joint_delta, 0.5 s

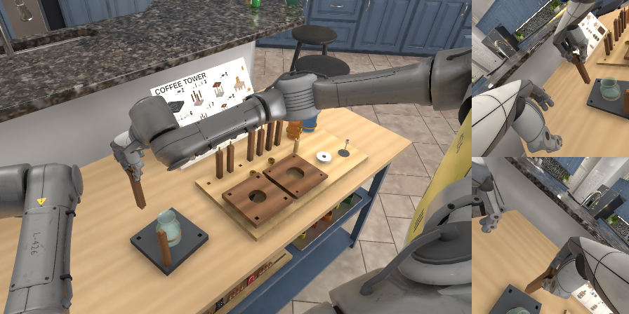R joints 68 10 -67 75 30 -85 82, 726 99 257, -1 -1 -100, 99 -12 -1, 4, tips 16 36 134, 17 65 135, 7 48 68, -11 46 60. L joints 47 55 -44 94 70 -58 0, 726 288 262, 0 0 -100, -77 63 0, 60, tips 12 -13 134, 26 -89 135, 7 -89 135, -11 -44 71. Torso joints 860. Base. Camera 186 463 836, 42 -64 -65, -83 -56 2

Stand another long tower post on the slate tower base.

R468421448346459618513496t502521493i503480492m500499500r500500500 L500499500500499500500501t500501500i500499500m500500500r500500500 T501 B500500500
